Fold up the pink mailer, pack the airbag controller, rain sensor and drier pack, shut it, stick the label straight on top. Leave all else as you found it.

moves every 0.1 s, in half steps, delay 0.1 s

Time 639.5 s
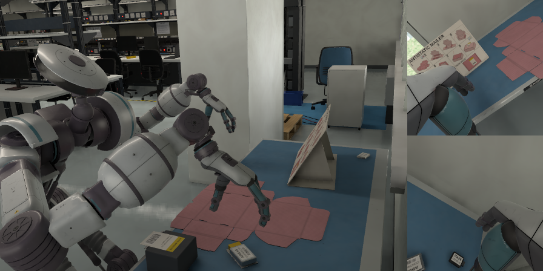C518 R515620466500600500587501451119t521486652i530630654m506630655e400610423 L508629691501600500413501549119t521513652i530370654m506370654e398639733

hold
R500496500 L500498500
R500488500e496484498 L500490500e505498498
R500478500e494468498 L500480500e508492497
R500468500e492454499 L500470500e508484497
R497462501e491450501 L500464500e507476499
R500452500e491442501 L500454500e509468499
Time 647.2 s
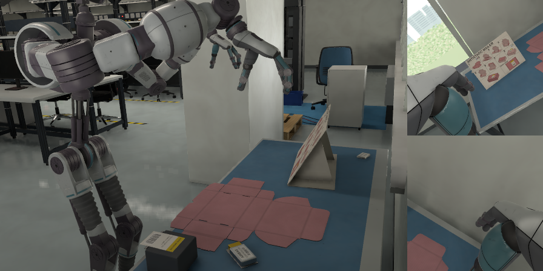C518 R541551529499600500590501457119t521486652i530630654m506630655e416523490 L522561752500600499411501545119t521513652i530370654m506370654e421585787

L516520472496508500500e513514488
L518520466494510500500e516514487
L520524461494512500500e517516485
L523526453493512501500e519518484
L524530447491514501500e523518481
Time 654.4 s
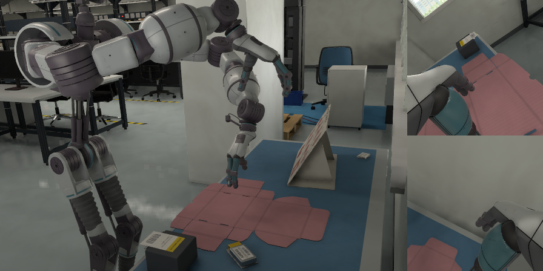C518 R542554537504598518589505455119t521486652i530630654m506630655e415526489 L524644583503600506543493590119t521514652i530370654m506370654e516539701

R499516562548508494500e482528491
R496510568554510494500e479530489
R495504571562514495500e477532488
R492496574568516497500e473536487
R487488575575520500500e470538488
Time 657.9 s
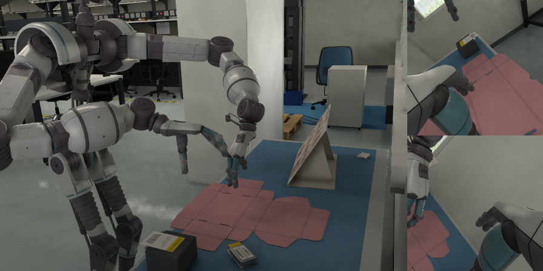C518 R489612533533592477592464487119t521486652i530630654m506630654e351570480 L524644583503600506543493590119t521514652i530370654m506370654e516539701

R441546508526528521500e487502501
R447536509523524518500e489502500
R456530508517520516500e491502501
R465522505513516512500e494502500
R476514505507510509500
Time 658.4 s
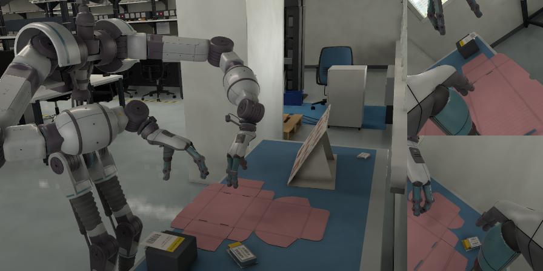C518 R474623535515599492591483461119t521486652i530630654m506630654e348570481 L524644583503600506543493590119t521514652i530370654m506370654e516539701

R483512504506506507500
R492504503
hold
hold
hold
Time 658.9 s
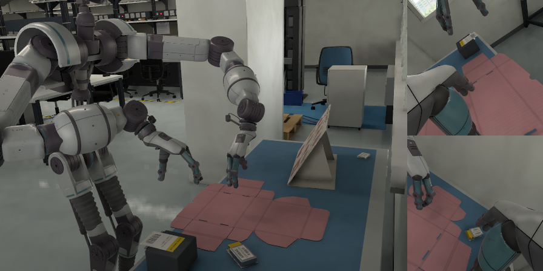C518 R471624536511599495590488457119t521486652i530630654m506630654e347570481 L524644583503600506543493590119t521514652i530370654m506370654e516539701

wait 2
Li498500500m500510500
Li496500500m500537493
Li493500499m501565468
Li494500499m502561450
Lm503536448
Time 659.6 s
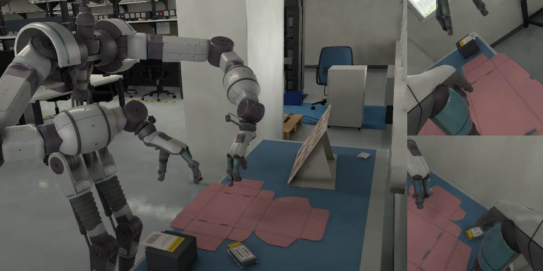C518 R471624536511599495590488457119t521486652i530630654m506630654e347570481 L524644583503600506543493590091t521514652i523371653m506433625e516539701

Lm502512469
Li499500500
Lm500501496
hold
hold
hold
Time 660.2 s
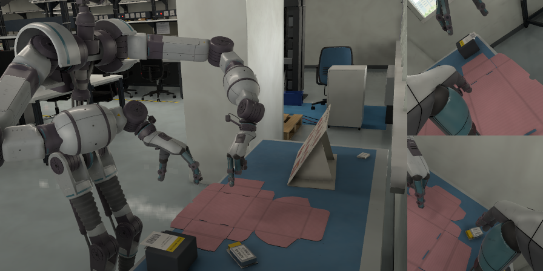C518 R471624536511599495590488457119t521486652i530630654m506630654e347570481 L524644583503600506543493590085t521514652i521371653m508446593e516539701

Rm500499500
Ri498500500m500485501
Ri495500500m500448485
Ri493500499m502430456
Ri494500499m503444446
Rm502475458
hold
